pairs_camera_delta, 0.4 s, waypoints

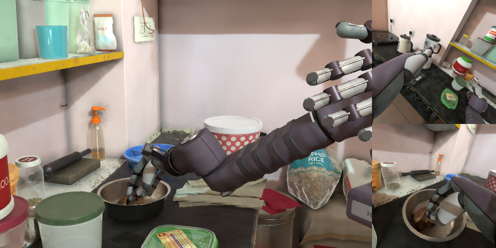R -129 164 968, -56 77 31, -21 -50 84, 0, tips 16 27 139, 21 40 139, 5 38 139, -13 42 136, -28 45 121. L 205 -38 485, -55 38 75, 77 -11 62, 30, tips 65 -117 82, 27 -158 112, 4 -167 120, -18 -157 115, -41 -133 100. Camera 439, 0 -97 -23

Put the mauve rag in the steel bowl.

R: grip=+57 thumb thumb_x=-1 thumb_y=-39 thumb_z=+3 index index_x=+3 index_y=+53 index_z=+5 middle middle_x=-2 middle_y=+56 middle_z=+5 ring ring_x=-3 ring_y=+56 ring_z=+3 little little_x=-2 little_y=+52 little_z=+3 | L: position x=+0 y=+0 z=+0 rotation rx=-0.1 ry=+0.0 rz=+0.1 grip=+2 thumb thumb_x=-4 thumb_y=-1 thumb_z=+0 index index_x=+0 index_y=-1 index_z=-2 middle middle_x=+0 middle_y=-4 middle_z=-3 ring ring_x=-1 ring_y=-3 ring_z=-4 little little_x=+0 little_y=-3 little_z=-4
